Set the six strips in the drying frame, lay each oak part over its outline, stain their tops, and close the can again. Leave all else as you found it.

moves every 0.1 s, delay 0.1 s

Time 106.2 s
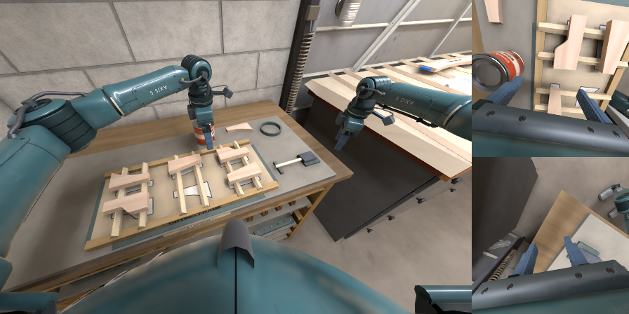C546 R597602368500600500455500410053e607536295 L470584363500600501521501402110e417541312 E500546

L466474506499508500500
L476483504499505501500
L488492502500502501500
hold
hold
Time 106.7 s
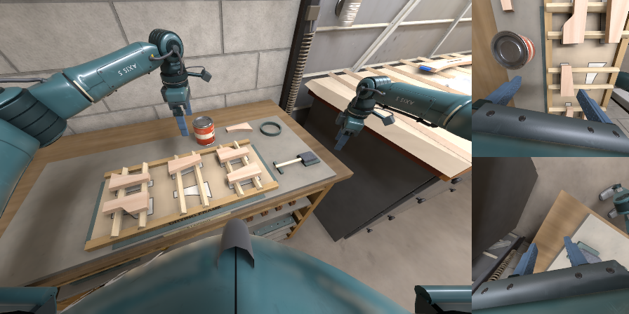C546 R597602368500600500455500410053e607536295 L457574365500600500510500401110e408535309 E500546

hold
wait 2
B500497505
B500494515
B499489526
B499485536
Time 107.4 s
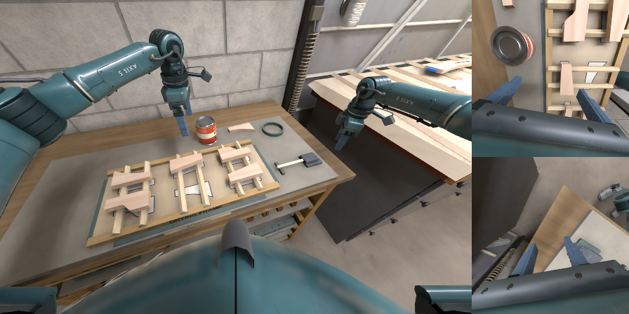C546 R597602368500600500455500410053e607536293 L457574365500600500511500401110e408535310 E500546

B499481545
B499478553
B499475561
B499473567
B499471572
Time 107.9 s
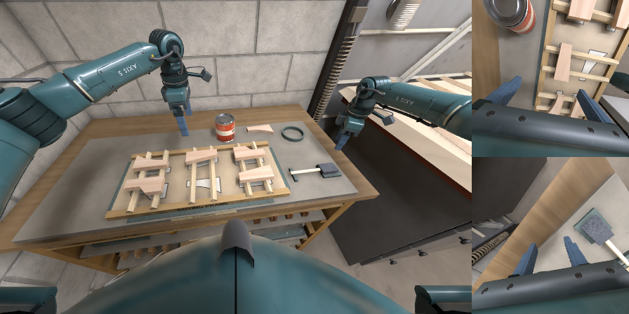C546 R597602368500600500455500410053e607536292 L457574365500600500511500401110e409535311 E500546

B500470574
B500468577
B499468578
B499469577
B500470574
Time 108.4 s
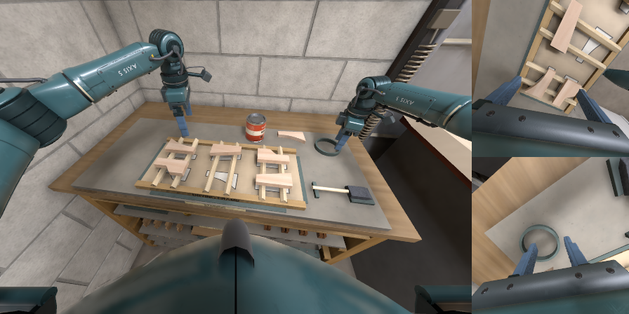C546 R597602368500600500456500410053e607536292 L457574365500600500511500401110e409535312 E500546

B500471571
B499473566
B499476559
B499479552
B499482544
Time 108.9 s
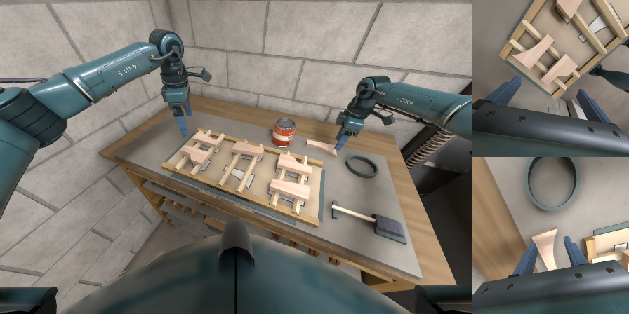C546 R597602368500600500455500410053e607536293 L457574365500600500511500401110e409535311 E500546

B499486534
B499490524
B500495513
hold
hold
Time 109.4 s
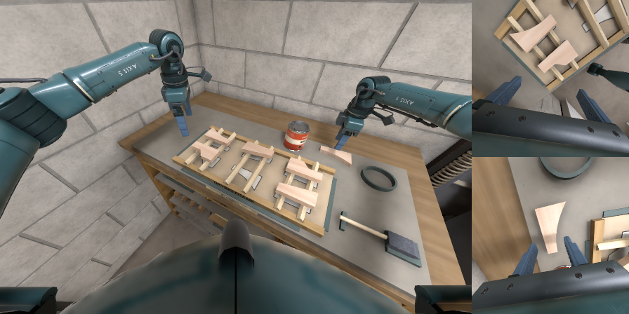C546 R597602368500600500455500410053e607536294 L457574365500600500511500401110e408535309 E500546

hold
hold
hold
R501508499
R502516499
R502522499
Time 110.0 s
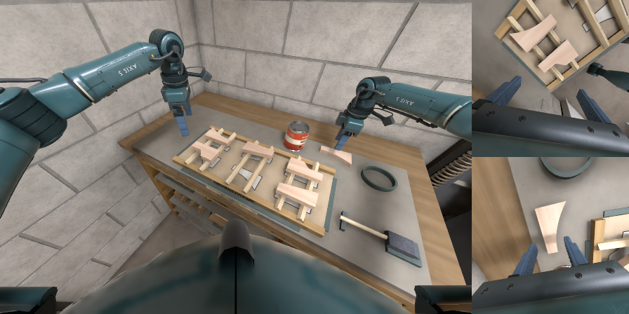C546 R597603368500600500455500410053e607537295 L457574365500600500511500401110e408535309 E500546

R500524500
R500522499
R500516500
R500510500
R500505500500500500460
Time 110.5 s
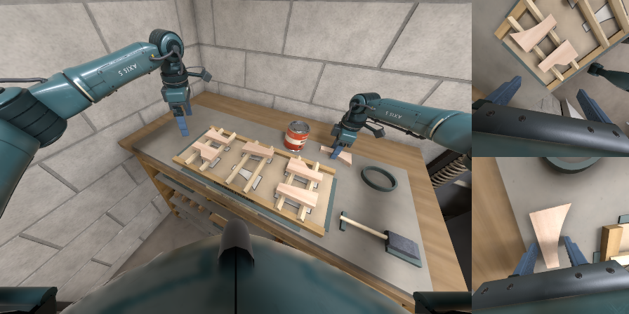C546 R598615368500600500456500410053e606542295 L457574365500600500511500401110e408535309 E500546

R500501500500500500460
R500500500500500500460
R500500500500500500460
hold
hold
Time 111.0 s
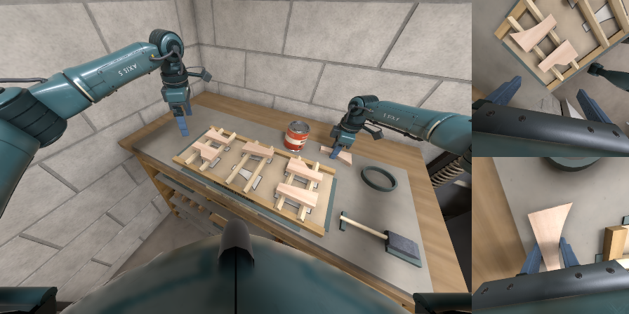C546 R598616368500600500455500410035e606542295 L457574365500600500511500401110e408535309 E500546

R500498500
R500489500
R499478500
R498465499
R495456498
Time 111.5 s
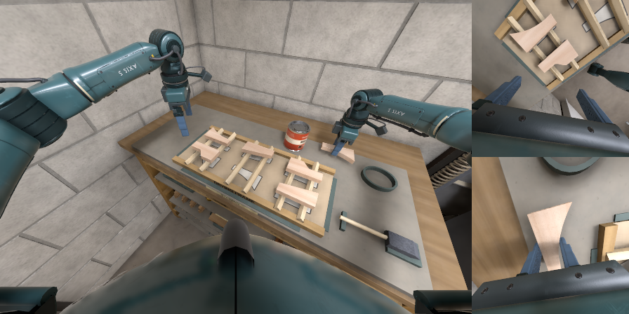C546 R598609368500600500455500410034e607540295 L457574365500600500511500401110e408535309 E500546

R488453497
R479457494
R465467490500501500500
R451477487e497486501
R444490485499501500500e493490505
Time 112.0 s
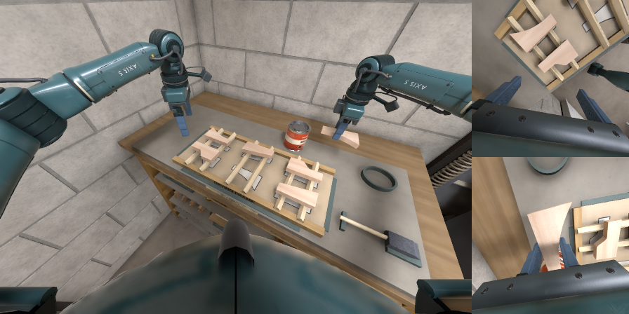C546 R585587364500600501455501411034e608531293 L457574365500600500511500401110e408535309 E500546

R439498483499502501500e489495510
R438503483e487498511
R439505483500501500500e483499514
R439507483500501500500e478499517
R439508484
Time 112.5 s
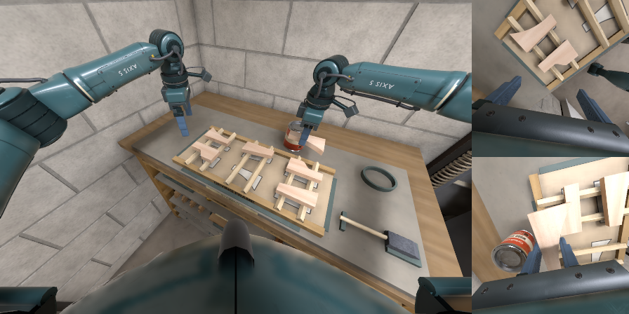C546 R551587355501600500453500412034e602528298 L457574365500600500511500401110e408535309 E500546

R440510484500502501500
R440512483
R441513484500501500500
R444514485500501500500
R452516487
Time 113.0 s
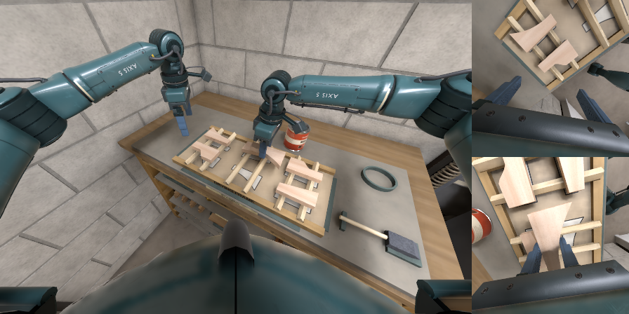C546 R518593346501600500451500413034e585529308 L457574365500600500511500401110e408535309 E500546

R464517490500501501500
R480517494
R492515498
R498510500
R499505500
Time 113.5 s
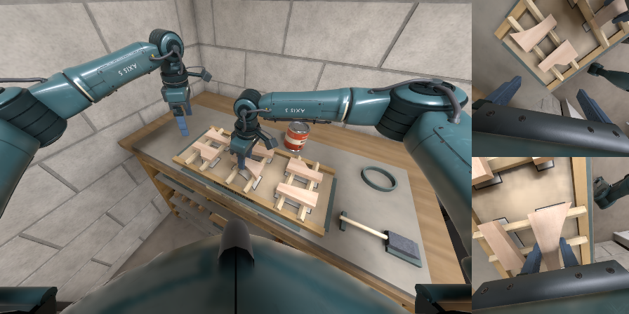C546 R505602343500600500449500414034e573534313 L457574365500600500511500401110e408535309 E500546

hold
hold
hold
R501505500500501499500e499498500
R501510500500502499500
R501511500500502500500
